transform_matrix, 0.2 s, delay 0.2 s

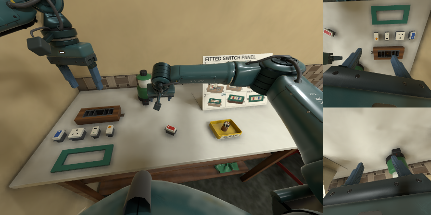R 555 -72 916, 52 -5 -85, 7 100 -1, 76. L 470 184 1066, 0 0 -100, 27 96 0, 80. Base. Head -9 41. Camera 112 -12 1251, 74 -11 -66, -15 -99 0
right matrix: -0.852 0.073 0.519 0.555 0.057 0.997 -0.045 -0.072 -0.521 -0.009 -0.853 0.916; gripper: 0.076
left matrix: -0.961 0.275 0.002 0.470 0.275 0.961 0.001 0.184 -0.002 0.002 -1.000 1.066; gripper: 0.080
base: 0.000 0.000 0.000
head: -0.149 0.720

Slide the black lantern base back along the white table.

right matrix: -0.896 0.071 0.439 0.508 0.061 0.997 -0.037 -0.117 -0.441 -0.007 -0.898 0.941; gripper: 0.080
left matrix: -0.961 0.275 0.002 0.470 0.275 0.961 0.002 0.184 -0.001 0.002 -1.000 1.066
head: -0.147 0.719
